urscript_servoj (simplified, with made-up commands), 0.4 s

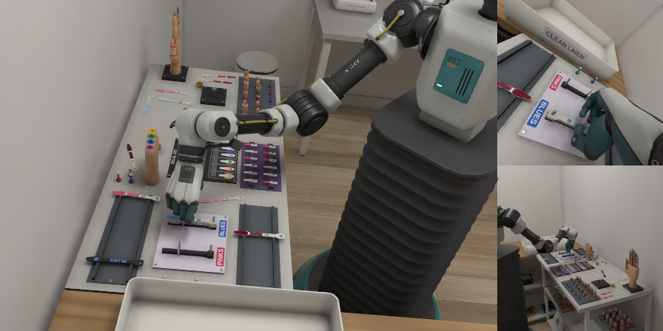R joints 39 18 70 42 -80 -41, 601 -302 37, -3 4 -100, 80 60 0, 4, tips 17 33 107, 18 61 108, 6 43 73, -10 39 64, -21 39 59. Torso joints 312. Base. Camera 1142 291 854, -60 -49 -63, -69 71 11
servoj([0.6750, 0.3180, 1.2299, 0.7283, -1.3970, -0.7076])
rq_move(244)
set_thumb([0.017, 0.033, 0.107])
set_index([0.018, 0.061, 0.108])
set_middle([0.006, 0.043, 0.073])
set_ring([-0.010, 0.039, 0.064])
set_little([-0.021, 0.039, 0.059])
set_torso([0.312])
set_base([0.000, 0.000, 0.0000])

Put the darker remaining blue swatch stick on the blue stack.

servoj([0.3764, 0.5123, 1.6420, 0.6917, -1.3234, -0.2209])
set_middle([0.006, 0.044, 0.074])
set_ring([-0.010, 0.040, 0.066])
set_base([0.000, 0.000, -0.0003])
